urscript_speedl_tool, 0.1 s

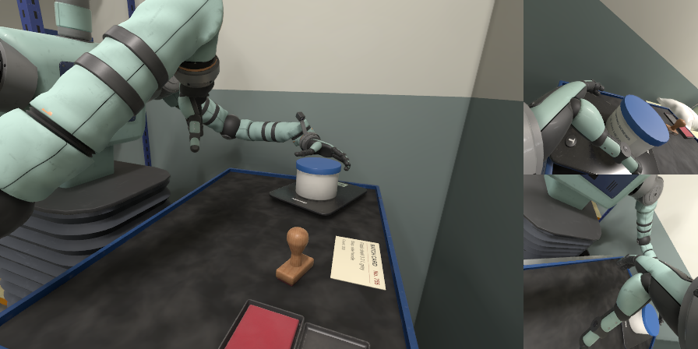R -109 95 456, 6 100 1, -22 0 98, 81, tips 13 -27 93, 18 105 94, 4 106 95. L 162 186 706, -35 24 -91, -94 -12 33, 81, tips 12 28 92, 18 -106 93, 3 -107 94. Camera 269, 1 31 95, 100 -2 0

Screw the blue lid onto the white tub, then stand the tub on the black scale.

speedl(in_tool([0.000, 0.000, 0.000, 0.00, 0.00, 0.00]), a=5) # right
rq_move(0) # right
set_thumb([0.000, 0.000, 0.000]) # right
set_index([0.000, 0.000, 0.000]) # right
set_middle([0.000, 0.000, 0.000]) # right
speedl(in_tool([0.035, 0.012, -0.111, 0.00, 0.00, 0.00]), a=5) # left
rq_move(0) # left
set_thumb([0.000, 0.000, 0.000]) # left
set_index([0.000, 0.000, 0.000]) # left
set_middle([0.000, 0.000, 0.000]) # left
